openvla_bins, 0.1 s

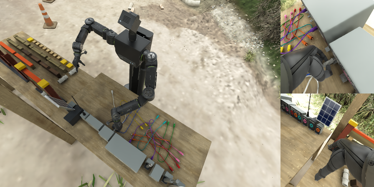R -569 -241 1278, 14 62 77, -48 73 -50, 61, tips 13 -11 103, 13 89 104, 5 37 63, -8 34 56, -18 32 50. L -217 307 1138, -54 48 70, -73 -68 -10, 3, tips 13 -28 90, 15 -49 92, 6 -38 53, -8 -36 47, -19 -35 43. Base. Camera 1182, 9 -52 -85

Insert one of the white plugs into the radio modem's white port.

128 128 128 128 128 128 191 128 128 128 128 128 128 128 128 128 128 128 128 128 128 128 127 129 127 128 128 128 0 128 128 128 128 128 128 128 128 128 128 128 128 128 128 128 128 128 128
